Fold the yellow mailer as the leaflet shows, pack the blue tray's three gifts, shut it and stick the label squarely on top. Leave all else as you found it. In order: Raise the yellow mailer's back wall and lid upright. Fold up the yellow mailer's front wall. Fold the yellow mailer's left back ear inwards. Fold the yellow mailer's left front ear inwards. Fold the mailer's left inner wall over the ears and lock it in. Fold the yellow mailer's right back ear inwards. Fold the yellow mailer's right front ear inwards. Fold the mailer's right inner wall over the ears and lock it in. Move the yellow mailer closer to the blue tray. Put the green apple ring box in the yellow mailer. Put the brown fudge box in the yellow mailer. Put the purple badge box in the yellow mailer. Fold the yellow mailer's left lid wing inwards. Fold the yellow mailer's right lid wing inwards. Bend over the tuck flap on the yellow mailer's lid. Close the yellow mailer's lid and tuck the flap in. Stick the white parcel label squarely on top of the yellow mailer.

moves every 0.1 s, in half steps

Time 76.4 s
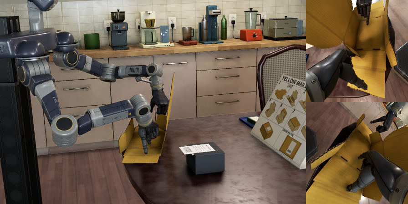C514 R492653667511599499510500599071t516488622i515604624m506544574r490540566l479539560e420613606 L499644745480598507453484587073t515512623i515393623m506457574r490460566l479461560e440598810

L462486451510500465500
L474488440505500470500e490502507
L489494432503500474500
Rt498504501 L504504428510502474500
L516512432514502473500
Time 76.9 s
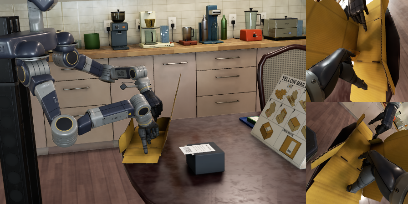C514 R492653667511599499510500599071t516488621i515604624m506544574r490540566l479539560e421613606 L496643729508599515450491586072t515512623i515394624m506457574r490460566l479461560e439599810

Rt497504501 L523520442515500471500i501497499
L525522457514500473500
L515514477509502484500
Ri504487504
Li501500500
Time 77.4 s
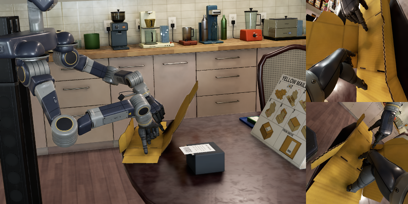C514 R492653667511599499510500599071t516488622i515604624m506544574r490540566l479539560e421613606 L501646722523595523449492586073t515513623i516392623m506457574r490460566l479461560e446600803

L497500503499500502500
Ri504487503 L474494526498506514500i500501500
L452490551496512528500
L453490574494514534500i499498499
L467492586494516536500e456476550
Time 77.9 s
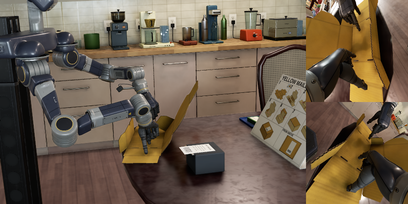C514 R492653667511599499510500599071t516488622i515605624m506544574r490540566l479539560e421613606 L491644734506598518459486590071t515513623i516397625m506457574r490460566l479461560e439598811

L475496595495518530500i500497499e454480545
L472498598496518520500i500497499e442490541
L459502597499514510500
L445504590501512504500
L426506568502510499500
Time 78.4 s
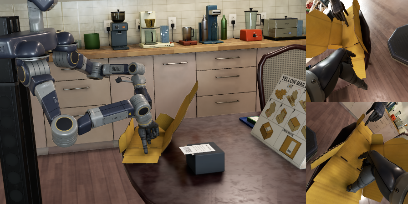C514 R492653667511599499510500599071t516488622i515604624m506544574r490540566l479539560e420613606 L479644759497599516474483595072t515512623i516395624m506457574r490460566l479461560e421596823

L415506542504506493500e397506526
L411504512505502491500e403504518
L421502485503500490500e423506507
L457502454502500494500
L498502437
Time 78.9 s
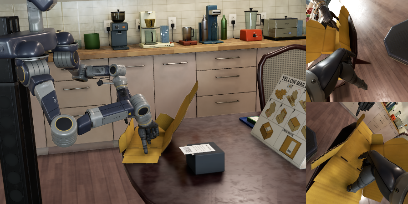C514 R492653667512599499511500599071t515488622i515604624m506544574r490540566l479539560e420613606 L462645756505598519474483595072t515513623i516395624m506457574r490460566l479461560e400599826

L536502456
L560504488
L572504496
L575502486499500502500
L570502466498500508500
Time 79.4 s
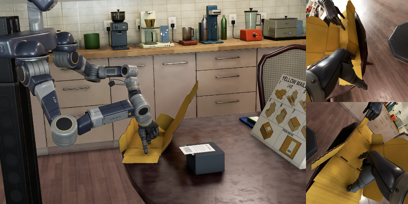C514 R492653667512599499510500599071t515488622i515604624m506544574r490540566l479539560e420613606 L478646751503598518475483595072t515512623i516395624m506457574r490460566l479461560e418600822

L561504447497500512500e587492465
L540504433495500517500i499498499e585492458
L520502425494500521500i499498499e574498455
L494502427493498523500i499497499e553504459
L473504436493498523500i499495498e534508468
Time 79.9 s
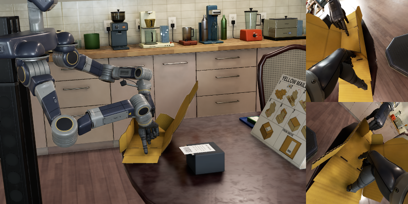C514 R492653667511599499510500599071t516488622i515604624m506544574r490540566l479539560e421613606 L483646732484598514478483596071t515512623i515397624m506457574r490460566l479461560e439598811

L460504451494500521500
Rt496504501 L456504464495500517500i500496498
L470502481497500512500
Li501495498
hold
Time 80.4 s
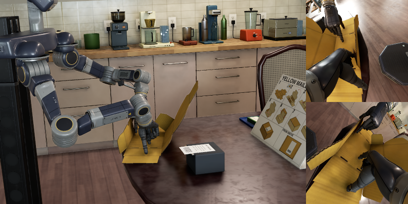C514 R492653668511599499511500599071t515488622i515604624m506544574r490540566l479539560e421613606 L475647726473596511479483596072t515512623i515395624m506457574r490460566l479461560e441601808

hold
L501502498i501495498
Li501495498
hold
Rt497504500 L506500502501500498500i501495498
L526502518503500490500
L548504537506500481500
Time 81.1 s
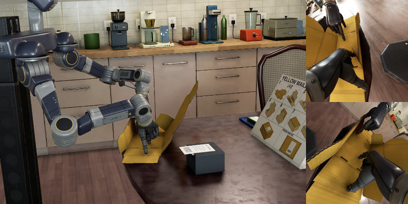C514 R492653667511599499511500599071t515488622i515604624m506544574r490540566l479539560e421613606 L477647727476596511479483596073t515513623i515393623m506457574r490460566l479461560e441601808

Rt496505501 L545504553507502475500
L531504565507502475500i500499500e463490535
Ri504487504 L517502572502504478500i500501500e449494539
L512498574497508482500t500496501i499505501e444502536
L522492567488514490500t500488501i499513502e458506521
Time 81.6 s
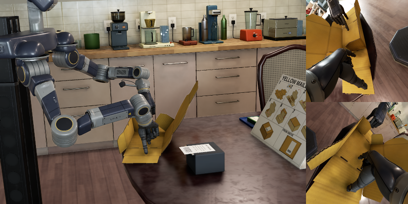C514 R492653667511599499511500599070t515488622i515604624m506544574r490540566l479539560e420613606 L486648745497599514479486597071t515511623i515395624m506457574r490460566l479461560e430599817

L538486557482520497500t500488501i500518496e483504508
L536492540484518499500t500489499i500515493e501502498
L528500527490512499500t500490494i501513484
L520506516492508500500t500488486i501510487
L518508511492504500500t500489484i500504492
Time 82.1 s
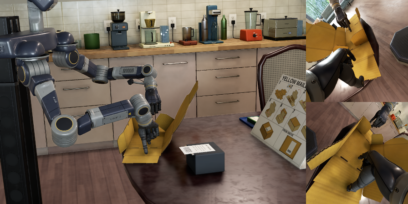C514 R492653667511599499511500599070t515489622i515604624m506544574r490540566l479539560e420613606 L494647756500600500492500600034t516488615i516423609m506457574r490460566l479461560e428601817

Rt497504500 L516510511494504500500t500494493i499499500
L516510511494504500500t500494499i501507498m500500499r500500499l500500499
L516508511494504500500t500498497i500502499m501500500r499500500l500501500
L516508511494504500500t500496499i501503499m500500499r500500499l500500499
L516508511492504500500t501489495i502509497m500500497r500500497l501500497
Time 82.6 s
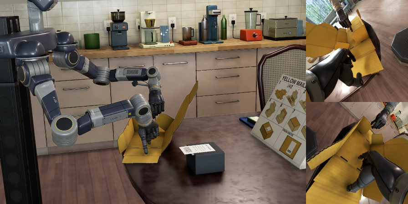C514 R492653667511599499511500599070t515488622i515604624m506544574r490540566l479539560e420613606 L499649759500600494496506600025t516481608i517426607m506456573r490460565l478461559e430602815

L516510511492504500500t500501498i500498500m500500501r500500501l501500500
L516510511494504498500t500504499r500500501
Ri505488503 L516508511494504498500m500500502l500500502
L512506508496504499500
hold
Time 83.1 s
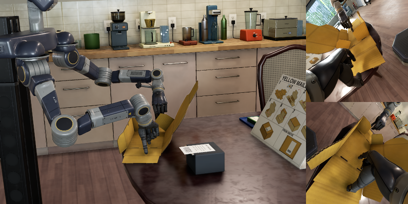C514 R492653667511599499511500599071t515489622i516605624m506544574r490540566l479539560e420613606 L502651761501599488500512599027t516482607i516424607m506457575r490460566l479461560e432603813

hold
Ri504487504 L502500501
hold
L501500498499500502500
Ri504487503 L501500498
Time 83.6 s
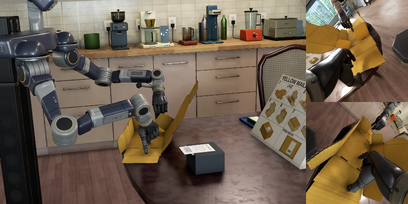C514 R492653667511599498511500599070t515489622i516604624m506544574r490540566l479539560e421613606 L502651761500599488499512599027t516482607i516424607m506457575r490460566l479461560e433603813

L500500500500500500500
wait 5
Rt496504501
Ri503487504
hold
hold
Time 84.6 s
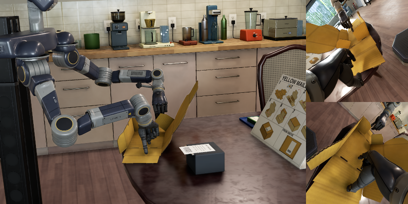C514 R492653668511599499511500599071t515488622i515603624m506544574r490540566l479539560e420613606 L502651761500599488499512599027t516482607i516424607m506457575r490460566l479461560e433603813

hold
Ri504489503
hold
Ri504489503
Ri504489502
hold
Ri504489503
Ri504488503
Ri504487504
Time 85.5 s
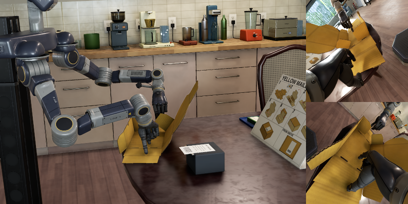C514 R492653667511599499511500599070t515489622i515604624m506544574r490540566l479539560e420613606 L502651761500599488499512599027t516482607i516424607m506457575r490460566l479461560e433603813

hold
Rt497504500
hold
hold
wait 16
L501520496
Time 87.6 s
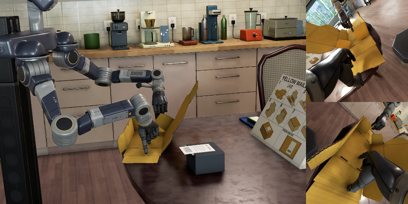C514 R492653667511599499510500599070t515489622i515605624m506544574r490540566l479539560e420613606 L502651761501599488499512599027t516482607i516424607m506457575r490460566l479461560e433603813

L500536494
L498532491
L501518490e501502498
Ri503487503 L500508487
L498506485
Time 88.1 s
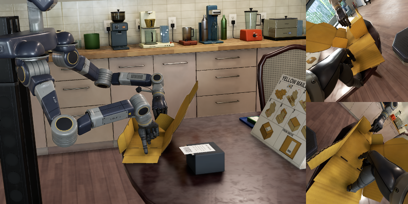C514 R492653667511599499510500599070t515489622i515605624m506544574r490540566l479539560e421613606 L502656759501599488499512599028t516482607i516424607m506457575r490460566l479461560e433605811

Rt497504501 L500506485
L500504485
L500496485492500500500
L498484487485500500500
Ri504488503 L498470487481500501500
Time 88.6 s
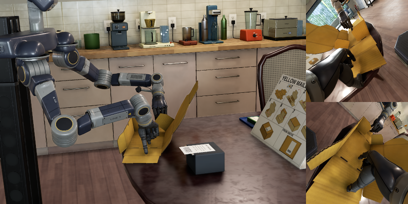C514 R492653668511599499510500599071t515488622i515603624m506544574r490540566l479539560e420613606 L502654758501598482499518598030t516485608i516424607m506457575r490460566l479461560e432606811

L499462483479502500500t501497498
L497458474483502501500t501496497
L495458467489500501500t501495497e503494503
L495464461t500494497
Ri504488503 L495476461
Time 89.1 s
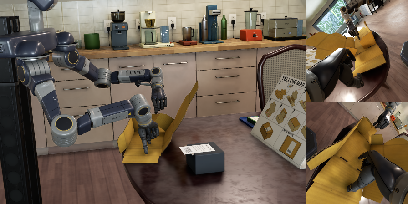C514 R492653668512599499510500599070t515488622i515603624m506544574r490540566l479539560e420613606 L502643755501596473499527596029t516484607i516424607m506457575r490460566l479461560e431605812

L495490467t500495497
hold
Rt498504501 Lt501499499
Rt499504501 L500518492
L502538521t501502501
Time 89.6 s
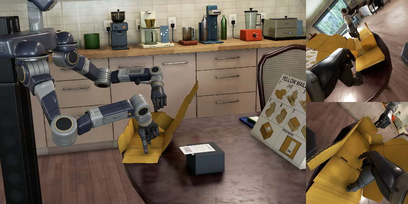C514 R492653668512599499510500599070t514488622i515604624m506544574r490540566l479539560e420613606 L501642753502596473499527596024t516479605i516424607m506457575r490460566l479461560e432605812

L503562549t501503501
Ri505488503 L497564541
L494550521t500502501e490512497
L494526507
L498508501
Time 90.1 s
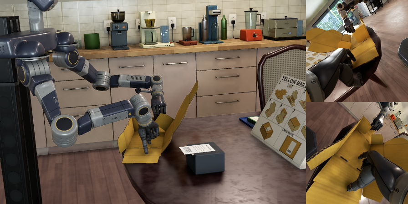C514 R492653667511599499510500599070t515489623i516604624m506544574r490540566l479539560e420613606 L501654760501596472499528596027t516482606i516424607m506457575r490460566l479461560e430608811

Rt499503500
hold
hold
hold
Rt499504501i504487504
L501498498
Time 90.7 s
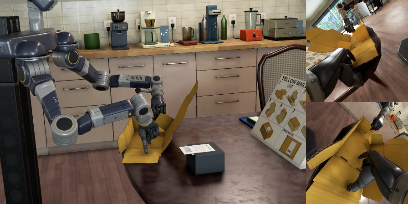C514 R492653667512599499510500599070t515489622i516604624m506544574r490540566l479539560e421613606 L501654761501596472499528596027t516482606i516424607m506457575r490460566l479461560e429608811

Ri503487503
hold
hold
hold
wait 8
L487502486
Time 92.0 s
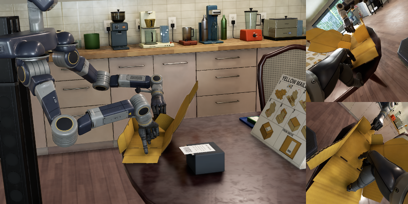C514 R492653667512599499510500599070t515489623i515604624m506544574r490540566l479539560e421613606 L501654761501596472499528596027t516482606i516424607m506457575r490460566l479461560e429608811

L477500470
L481490465
L491478466
L497460468502500499500
L498442470505500497500e509478513
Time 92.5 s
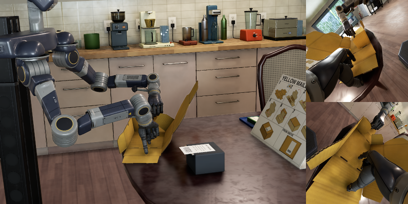C514 R492653667511599499510500599070t515489623i515604624m506544574r490540566l479539560e421613606 L497649752501596473499527596028t516482606i516424607m506457575r490460566l479461560e427610812

L498432464506500495500e513472514
L496428455506500495500e516472511
L495430444506500495500e524472505
L494438436506500495500e529472500
L493446429506500493500e535472494
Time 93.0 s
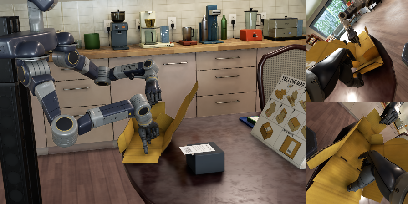C514 R492653667511599499510500599070t515489623i515604624m506544574r490540566l479539560e421613606 L496632742505597478500522598028t516483607i516424607m506457575r490460566l479461560e432602814

L493452423508500494500e541470489
L493462417508500494500t499500499e545472482
L492476412506500495500e547476474
L493492410506498495500e547482468
L492506412506498493500e544488463
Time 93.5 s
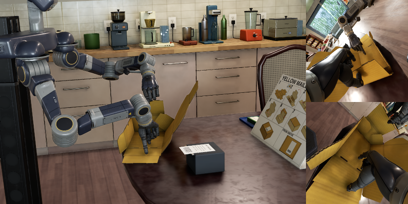C514 R492653667512599499510500599070t515489623i515604624m506544574r490540566l479539560e421613606 L493622718510598485501515599028t516482606i516424607m506457575r490460566l479461560e445595808

L494522421506500495500e538496463
L495530438503500497500e527504466
L498510477t500501500e508504488
L501484519e492496512
L506476564e470496537
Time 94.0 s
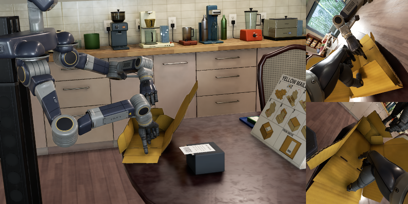C514 R492653667511599499510500599070t515489623i515604624m506544574r490540566l479539560e421613606 L492624708513598489501511599028t515483606i516424607m506457575r490460566l479461560e450593803

L510482595t501500500e454500549
L511500605e444508548
Ri503487503 L511516605e445516540
L510526603499500502500e445520532
L508526600498502501500e449518527
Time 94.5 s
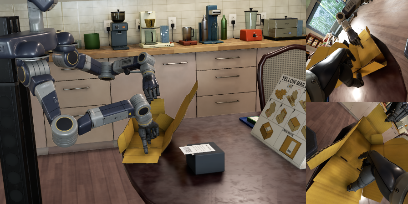C514 R492653667511599499510500599070t515489623i515604624m506544574r490540566l479539560e421613606 L495625735513598487501513599028t516483606i516424607m506457575r490460566l479461560e436596815

Ri503487504 L508504600493504504500e458508523
L508482602490506507500e472498519
Rt500503500 L505482604486506506500e475496516
Ri503487503 L504494601484506504500e476502512
L502508592485504502500e479506506
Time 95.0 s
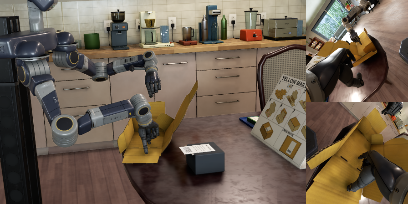C514 R492653667512599499510500600070t515489622i515604624m506544574r490540566l479539560e421613606 L497623763509597475505524597028t516483606i516424607m506457575r490460566l479461560e426598820

Rt500504501 L501516575487502502500e484508504
L500512542491500502500e493504502
L500504513
hold
hold
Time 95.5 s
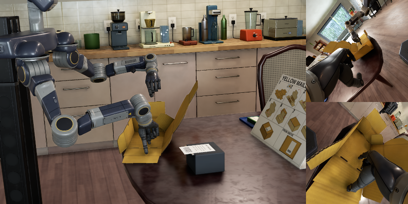C514 R492653668512599499510500600070t515488622i515604624m506544574r490540566l479539560e421613606 L496625773508594468505531595028t516483606i516424607m506457575r490460566l479461560e424599820

hold
hold
L503500497
hold
Rt501504501
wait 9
Ri504487503
hold
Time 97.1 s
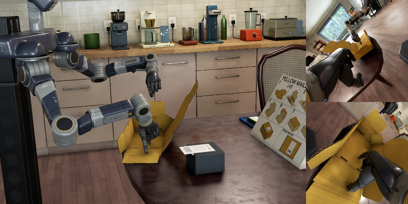C514 R492653668512599499510500600070t515489623i515604624m506544574r490540566l479539560e421613606 L497625773508595469505531595028t516483606i516424607m506457575r490460566l479461560e424599820

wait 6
Li500500501
Lt501503507i499495509m499500508r500500503
Lt502511514i501484516m498492528r499500520l501502510
Lt499521516i502476514m498465545r498479547l500495533
Lt497523509i504482507m498443539r496451551l496466546
Lt499516502i504492501m500455520r499440531l491438531
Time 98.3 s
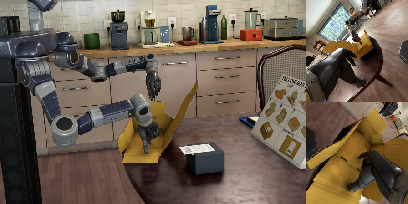C514 R492653668512599499510500600070t515489623i515604624m506544574r490540566l479539560e421613606 L497625773508595469505531595078t516503624i518398625m503424622r488440615l478454596e424599820

Lt499507499i503496499m501474502r500455507l493445508
Lt500504499m500487499r501481498l497470494
Lr500491498l500489495
Lm500496500
hold
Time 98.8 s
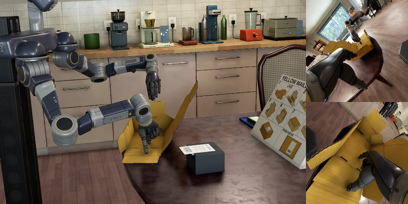C514 R492653668512599499510500600070t515489623i515604624m506544574r490540566l479539560e421613606 L497625773508595469505531595096t515512623i521398625m504394625r488394621l472396603e424599820

hold
R497500495
R496474493493500504500
R495458474501508504500t500500501i502489503 L499500498
R491454454510518503500t499497500i498505499e474490476
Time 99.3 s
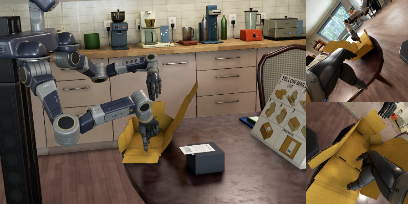C514 R492649666509600497510502599061t516492623i519592627m506544574r490540566l479539560e421612604 L498626773508595469505531595096t515512623i521398625m504394625r488393621l472396602e424599820

R490466435515526504500t500497499i497512497e458498473
R491476422519528508500t500498499i498512497
R492482419521530508500i499507498
R492482419521532508500i499502499
R495484424521532508500
